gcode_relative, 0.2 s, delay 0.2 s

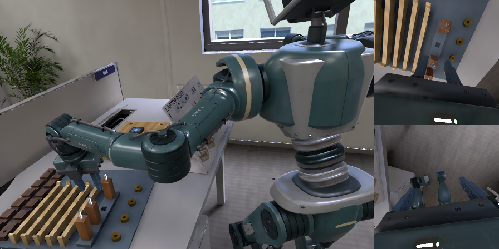R 326 -133 209, 0 0 -100, 0 -100 0, 110. L 66 654 139, 19 -6 -98, -27 -96 1, 40. Base. Camera -609 477 605, 89 -16 -43, -22 -97 -9

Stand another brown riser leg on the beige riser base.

T2 G91 G1 X-2.9 Y1.5 Z-0.9 A0.1 B-0.2 C-0.4 S40.1
